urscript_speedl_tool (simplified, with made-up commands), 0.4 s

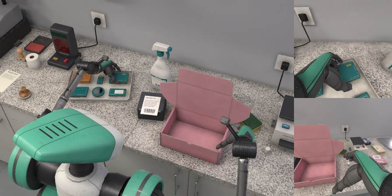R 254 1067 820, -37 82 44, 76 -1 65, 96, tips 15 -12 123, 21 106 124, 4 106 125, -13 107 122, -28 104 102. L -207 1263 1390, 57 82 -5, -8 -1 -100, 53, tips 15 -1 125, 15 -93 125, 6 -44 74, -10 -40 66, -21 -39 60. Base. Camera 1295, -3 72 70, 100 5 0

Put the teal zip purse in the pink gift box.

right: speedl(in_tool([0.000, 0.000, 0.000, 0.00, 0.00, 0.00]), a=5)
right: rq_move(0)
right: set_thumb([0.000, 0.000, 0.000])
right: set_index([0.000, 0.000, 0.000])
right: set_middle([0.000, 0.000, 0.000])
right: set_ring([0.000, 0.000, 0.000])
right: set_little([0.000, 0.000, 0.000])
left: speedl(in_tool([-0.012, -0.001, 0.020, 0.00, 0.00, 0.00]), a=5)
left: rq_move(115)
left: set_thumb([0.000, 0.000, 0.000])
left: set_index([0.000, 0.000, 0.000])
left: set_middle([0.000, 0.000, 0.000])
left: set_ring([0.000, 0.000, 0.000])
left: set_little([0.000, 0.000, 0.000])
set_base([0.000, 0.000, 0.000])
